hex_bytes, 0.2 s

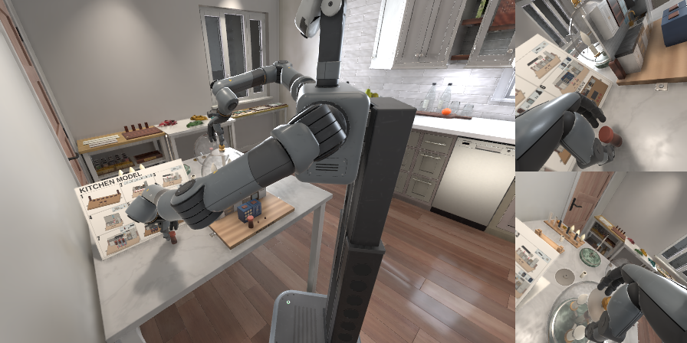R -209 324 982, -1 100 1, -64 -1 77, 61, tips 16 8 124, 27 85 125, 6 86 124, -13 40 66. L -388 608 679, -1 100 1, -1 1 -100, 43, tips 17 -17 123, 26 -76 125, 6 -76 125, -13 -40 66. Base. Camera 1524, -2 45 89, 100 5 0

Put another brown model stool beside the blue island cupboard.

8008008008008008005C28008008008008008008008008008008008008088038218008008008CA800800800800800800800800800800800800800800800
